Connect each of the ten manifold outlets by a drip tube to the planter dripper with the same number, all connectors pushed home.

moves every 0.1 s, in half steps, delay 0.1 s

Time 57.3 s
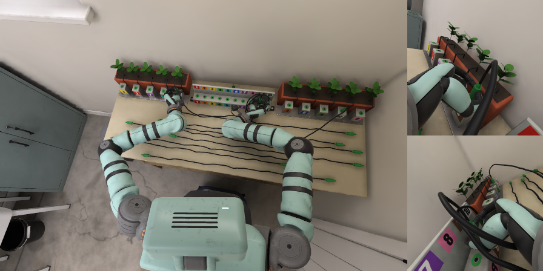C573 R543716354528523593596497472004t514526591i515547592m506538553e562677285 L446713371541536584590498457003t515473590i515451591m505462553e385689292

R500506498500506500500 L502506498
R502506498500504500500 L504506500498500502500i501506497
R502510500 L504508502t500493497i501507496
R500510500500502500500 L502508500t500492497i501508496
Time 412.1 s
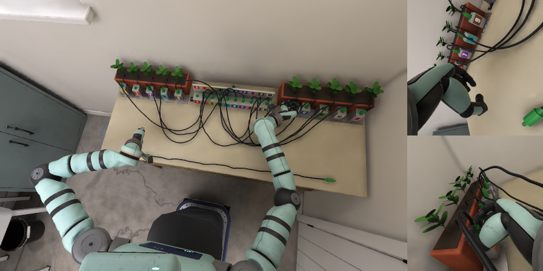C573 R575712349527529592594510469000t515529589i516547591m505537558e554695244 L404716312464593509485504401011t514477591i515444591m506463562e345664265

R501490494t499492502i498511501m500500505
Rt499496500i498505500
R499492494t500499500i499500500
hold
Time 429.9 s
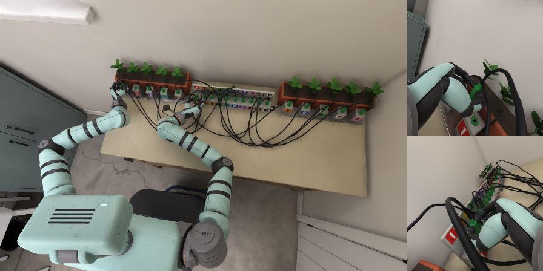C573 R470708356515526595599502484002t516528590i515549591m506538553e497708275 L384704378543526587590498456003t515472590i515452591m506462553e325684293

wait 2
R506496497 L504496498
hold
R504496498
hold
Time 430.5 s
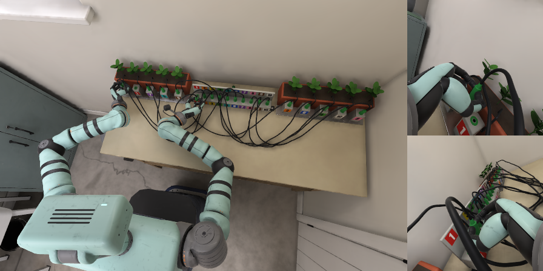C573 R471708356515526595599502484002t516528590i515549591m506538553e498708275 L384704379543526587590498456003t515472590i515452591m506462553e325684293

hold
R498502516494506495500 L514502501500498502500
R495510534489512493500 L528510505500498504500
R494514540489512493500 L529516507500500504500
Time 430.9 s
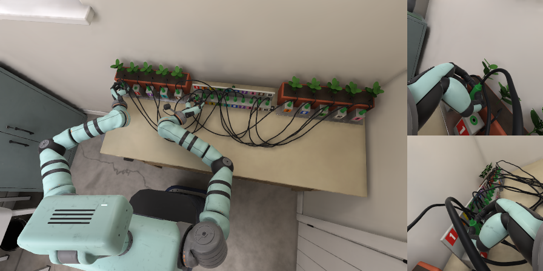C573 R471709359519528594598499480002t516528590i515549591m506538553e493706277 L386705379542526587590498457003t515472590i515452591m506462553e328686295

R494516538489510493500 L527516507500500504500
R496516524492508495500 L522514502
R499514510496504498500 L514510499
R502506502 L506506497
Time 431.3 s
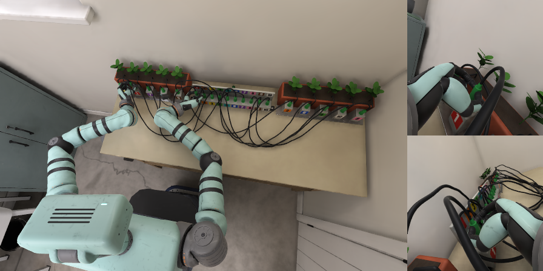C573 R470713367527534590596493473002t516528590i515549591m506538553e484702280 L391710381541528587590500457003t515472590i515452591m506462553e332689297

hold
L502496498
hold
L502496498
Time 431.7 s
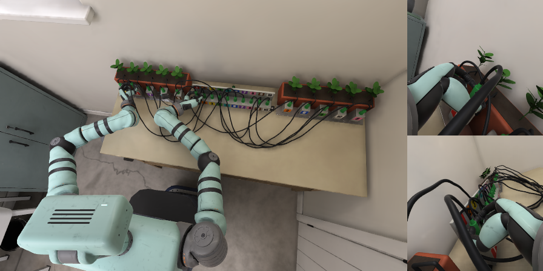C573 R470714367527534590596493474002t516528590i515549591m506538553e484703280 L391710381541528587590500457003t515472590i515452591m506462553e333689297

hold
R500500498 L502500498
R500506500 L504504498
R500508498 L504506496
R500506498 L502506496502500502500
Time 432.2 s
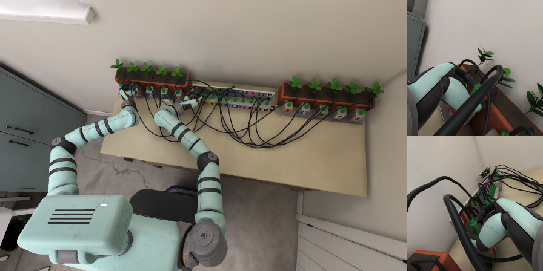C573 R469716367527534590596493473002t516528590i515549591m506538553e483703279 L392712381541528587590500457003t515472590i515452591m506462553e333690297

R502506498 L500506498
R504506498 L502506500
R502506498 L502506500
R502508500 L502508500500500502500
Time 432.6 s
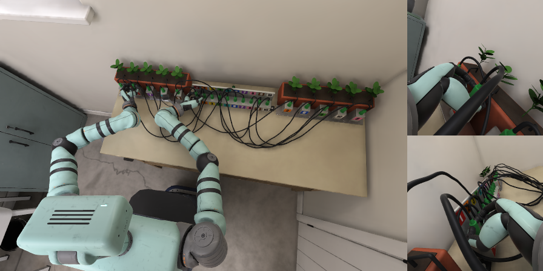C573 R469717367527534590596493473002t516528590i515549592m506538553e482703279 L392713381541527587590501457003t514472590i515452591m506462553e334691296

R502508500 L502510500
R500508498
L502508498
hold
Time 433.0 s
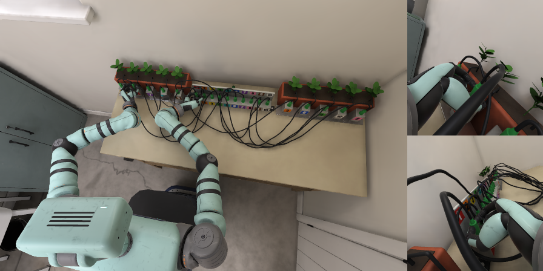C573 R469718367527534590596493474002t516528590i515549592m506538553e482704279 L392714381541527587590502457003t515472590i515452591m506462553e334691296

hold
hold
R502500498t500512494i503488493 L502500500t500494498i501507496
R502498498t499505498i501495497m500499504 L502496500t501500500i500501500
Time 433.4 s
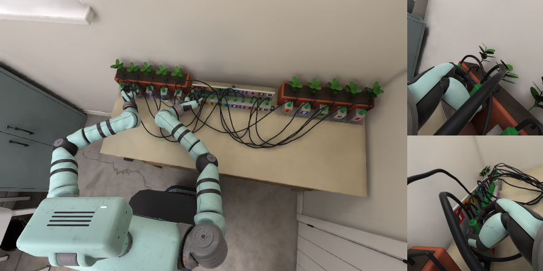C573 R469718367527534590596493474002t516528590i515549592m506538553e482704279 L392714381541527587590502457003t515472590i515452591m506462553e334691296

Rt499497500i500504499m500498507 L502496498t500501500i500499500
R500498498t498495501i499507500m500500506 Lt500502500i500498500
Rt498494501i499507500m500500505 Lt500502500i500498500
Rt498495501i499506501m500500504 Lt500503500i500497500
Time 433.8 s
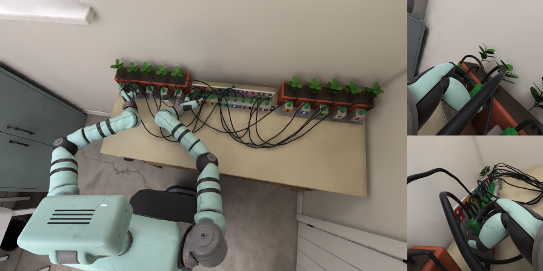C573 R469718367527534590596493474008t515525590i515554591m506537560e482704279 L392714381541528587590502457006t516475590i515449591m506462553e334691296

Lt499504501i499496500
Rt499497500i499504501 Lt499503500
Lt499501500i499497500m500501502
Rt500499500 Lt500499500i500498500m500501506
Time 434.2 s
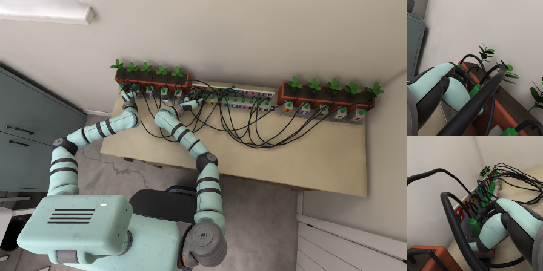C573 R469718367527534590596493473012t514521590i514556591m506536562e482704279 L392714381541527587590502457012t515478590i515446592m506462553e334691296

Lm500502506
R504496498 L502496498t500499500m500501506
R504488496t500501500e503490506 L502486498m499500504e500490504
R507478495 L502478496e497484506
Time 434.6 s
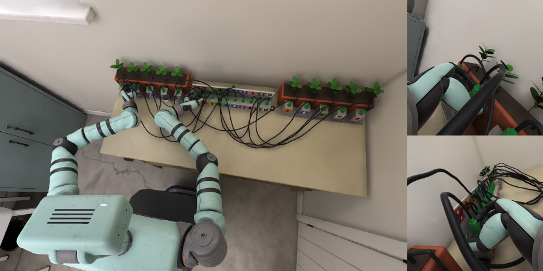C573 R469717367527534590596493473012t514522590i514556591m506536562e482704279 L392714381541527587590502457010t515477591i515444592m506464560e334691296

R507480495500500500500i500502501 L502480496m500499502
R502486496i500501501 L502486496
R502490498 Lm500500501
Ri500500501 L500494498
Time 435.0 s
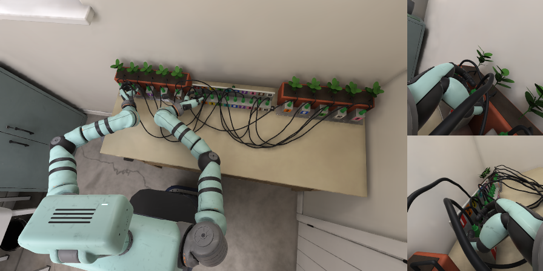C573 R470714367527534590596493473012t514522590i514558592m506536562e484702280 L392710381541528587590502457011t515477591i515444592m505463562e333688297

R502496496t500502500i500497500 Lt500497500i500503500
Rt501504500i501494499 Lt500498499i500502499
Ri501494499 Lt500493497i501507497m500500498
Ri501494500 Lt500500499i500501500m500499500
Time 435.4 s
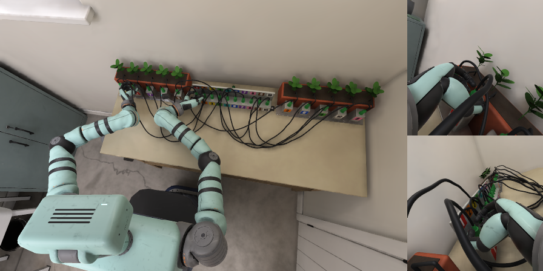C573 R470714367527534590596493473007t515525590i515553592m506536562e484702280 L392710381541527587590502457006t515475590i515447591m505464562e333688297

Rt500502500i500495500 Lt500495498i501505498m500500499
Ri501495500 Lt501491497i502509496m500500497
Rt500502500i501495500 Lt501487495i502512494m500500497
Rt500502500i501495500 Lt500504502i499496503m500500502
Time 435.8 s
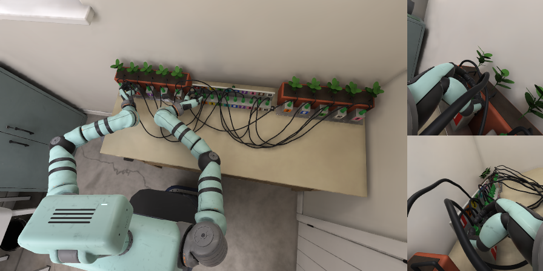C573 R470714367527534590596493473002t515527591i516548592m506536562e484702280 L392710381541527587590502457000t515469588i516453588m505463560e333688297

Rt500504500i500495500 Lt499507504i498492504m500500502
Rt500499500i500499500 Lt499508504i498491504
Rt500506497i501494496m500500499 Lt500504502i499496502m500500501
Rt501512493i502488492m500500497 Lt500501500i500500499
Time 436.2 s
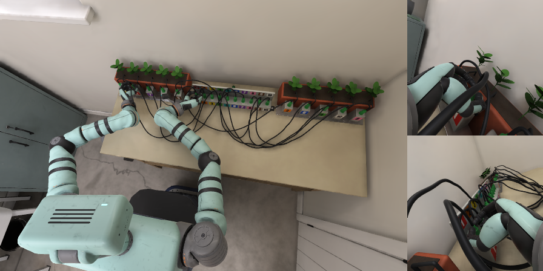C573 R470714367527534590596493473000t515528591i516545592m506536562e484702280 L392710381541527587590502457008t514475591i514445593m505463561e333688297

Rt502517491i503485489 Lt500499499i500502499
Ri503486490m500500497
Rm500500497 Li500501500
Lt500499500
Rm500500497
hold
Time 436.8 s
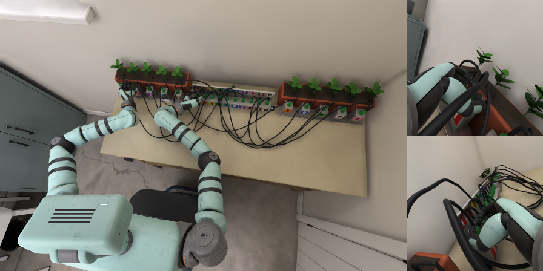C573 R470714367527534590596493473000t515530590i516543591m506536556e484702280 L392710381541527587590502457006t514474591i515447592m505464562e333688297

hold
Rm500500498
hold
R504500500
R506504503m500501498
R506510501 L502496498
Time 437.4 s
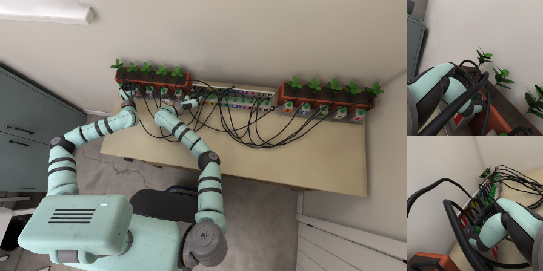C573 R470714367527534590596493473000t515530590i516543591m506537554e484702280 L392710381541527587590502457006t514474591i515447592m505464562e333688297

R506518499 L502496500
R504524498 L504498504
R506528501
R508526503
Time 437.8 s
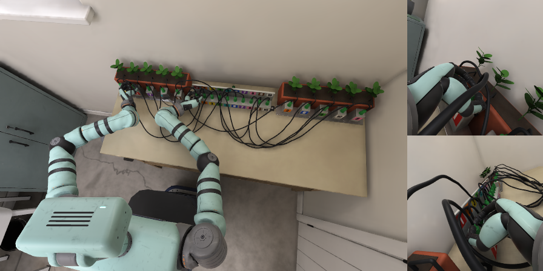C573 R470716368527533590596493474000t516530589i516543591m506537553e483703280 L392710381541527587590502457006t514474591i515447592m505464562e334688297

R508522503 L502498504
R508522501
R506520499i503487492 Lt500498500i500503500
R504510496t500510496i502492495m500500502 L504498500t500496500i501505500
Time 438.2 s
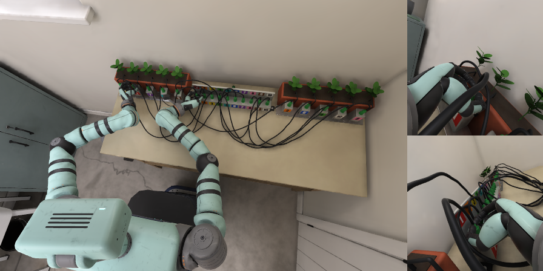C573 R470716368527533590596493474000t516530589i516544590m506537553e483703280 L392710381541527587590502457005t514474591i515447592m505464562e334689297

R502500496t499501500i500503500m500499506 L502498496i501505500
R502496496t498494501i498511501m500499507 Lt500497500i501505500
R502494496t498493502i498512501m500500504 L501494494t500502500i500505500
R502492496t498493501i499511501m500500502 Li500505500
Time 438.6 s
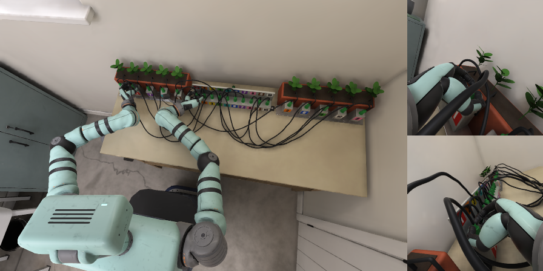C573 R470716368527535590596493474002t516528589i515549591m506536559e483703280 L392710381541528587590502457000t515471591i516453592m505464562e333689297

R501490494t498495501i499508501m499500503 Lt500499499i500502499
Rt499496501i499506501 Lt500493497i501505497m500500498
L502498498t501491496i502506495m500500497
Rm500500501 L504500500i501506496
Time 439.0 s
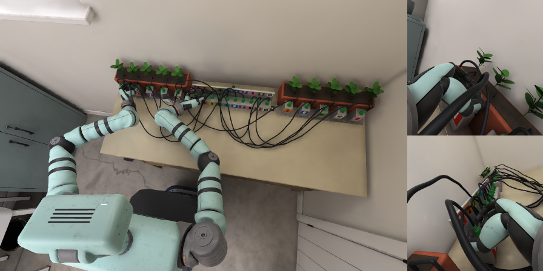C573 R470715367527534590596493473013t514521591i514558591m505536562e484703280 L392710381541527587590502457000t515469590i516456591m505464560e333688297

Rt500500499i500502501 L504504502m500500497
Ri500501501 L502510502t500494498i500505498
R504498500t500501499 L500518500t500493497i501506497m500500498
Rt500501500i500500501 L500524500t500491496i501507496m500500498
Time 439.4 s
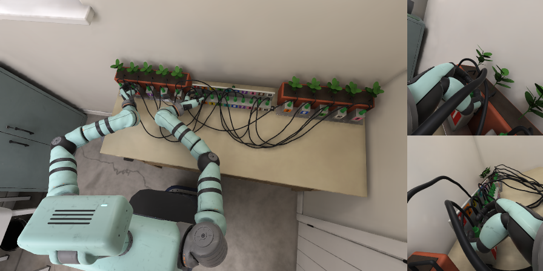C573 R470715367528534590596493473012t514522590i514557592m505536562e483703280 L392711381541527587590502457000t516467589i517459589m505463557e334689297

R502500504 L500528502t500489495i502509495m500500497
Rt500501500i499500500 L498528504t499488494i501510494
L495530508t500487493i502511493m500500498
Rt500501500 L496530504m500499498
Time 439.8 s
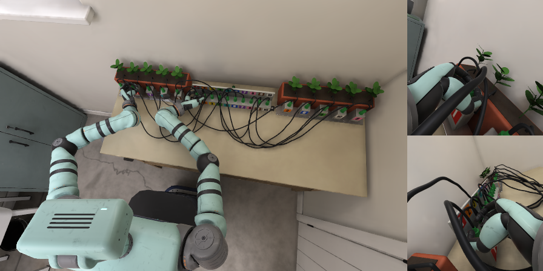C573 R470715367528534590596493473010t514523590i514556591m505536562e483702280 L392714382541528587590502457000t517466590i517459590m505463553e335691297

R502498502i499500501 L498504496t500487492i502511492
R503494494i500500501 L499486490t499492495i501506495m500500502
L501476490t498502500i499495500m500501506
R503494490 L503474492t497509501i498487501
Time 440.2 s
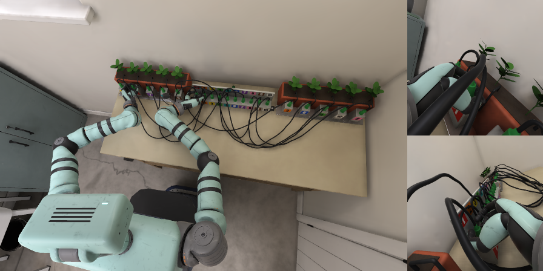C573 R470716368528534590596493473009t514524590i514556592m505536562e483703280 L392715382541528587590502457000t517467590i517459590m505463553e334691297

L503480494t498510500i498487501m500500508
L501490494t498509500i498489501m500500507
L500494496i499495501m500500505
Lt500501500i500499500m500500502
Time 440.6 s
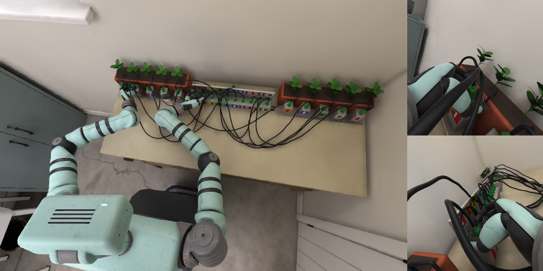C573 R470715367528534590596493473009t514524590i514556592m505536562e484703280 L392711381541527587590502457011t514478591i514444592m505464563e333689297

hold
L502496496m500500499
Ri499500500 Lt500499500
hold
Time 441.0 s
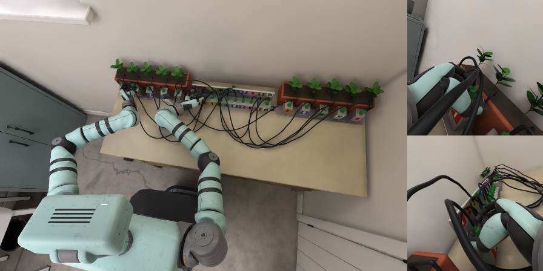C573 R470715367527534590596493473009t514524590i514556592m505536562e484703280 L392711381541527587590502457010t514477590i515445592m505464563e333689297

Ri500499499
L500500500
L498504502
L498504502
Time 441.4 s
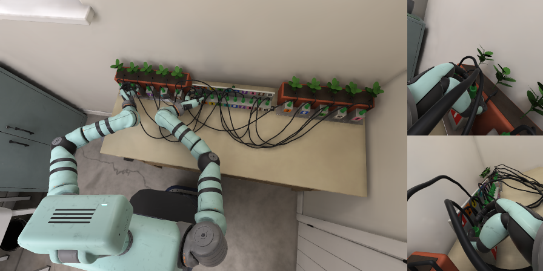C573 R470715367527534590596493473009t514524590i515555591m505536562e484703280 L391712381541527587590502457010t514477591i515445591m505464562e333690297

L498502500i500499500
L500500498
hold
Lt500498500i500503500
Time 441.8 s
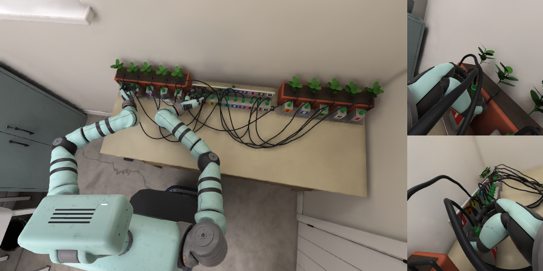C573 R470715367527534590596493473009t514524590i515555591m505536562e484703280 L391713382541527587590502457010t514476590i515444591m505464562e333690297

Ri499500501 Lt500496500i500505500
Lt500496500
Lt500497500i500505500
Lt500499500
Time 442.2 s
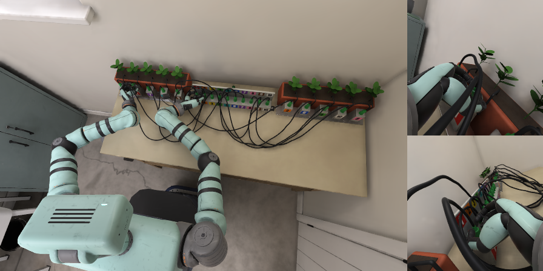C573 R470715367527534590596493473009t514524590i514555592m505536562e484703280 L391713382541527587590502457005t514473591i515448592m505464562e333690297

Lt501498498i501505498m500500499
Lt501493495i502509494m500500497
Lt502488493i503512492
Ri500500499 Lm500500497
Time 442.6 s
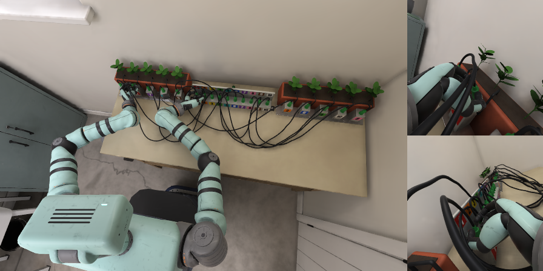C573 R470715367527534590596493473009t514524590i514555592m505536562e484703280 L391713382541527587590502457002t515472589i517450591m505464560e333690297

Lt501488495i501512493m500500497
hold
Lt502490497i497511494m500500497
Lt503492498i499511495
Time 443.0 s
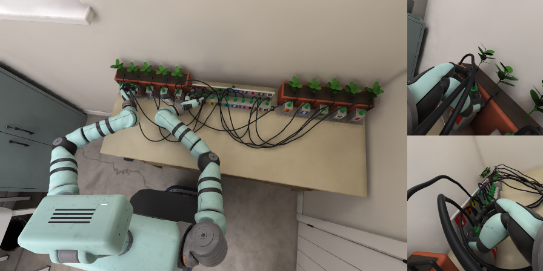C573 R470715367527534590596493473009t514524590i515555591m505536562e484703280 L391713382541527587590502457000t513470588i518451591m505464557e333690297

Lt503496500i498507497m500500497
Ri499501500 Lt503497500i497506497
hold
Ri499501501 Lt503495498m500499499
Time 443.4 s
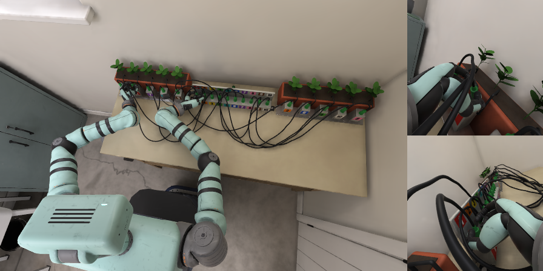C573 R470715367527534590596493473009t514524590i514555591m505536562e484703280 L391713382541527587590502457001t514472590i516451592m505464554e333690297

L502496496t502495498i501505497m500499499
L502492496
L501486494m500499499
L499482492
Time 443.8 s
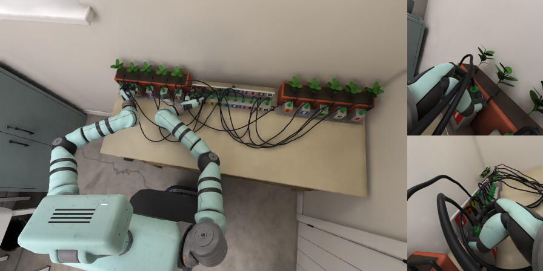C573 R470715367527534590596493473009t514524590i514556592m505536562e484703280 L391712382541528587590502457002t516472590i516451592m505463553e333690297

hold
Ri500499500 L502494496
hold
hold
L502496498494500501500
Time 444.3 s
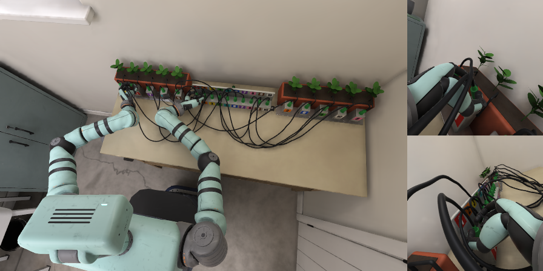C573 R470715367527534590596493473009t514524590i514555592m505536562e484703280 L391711381541527587590502457003t516472590i516451592m505462552e332689296

L502494496489500505500
L502494496483500506500e505478511
L504494498479500508500
Ri500500499 L504492498477498510500i501506496
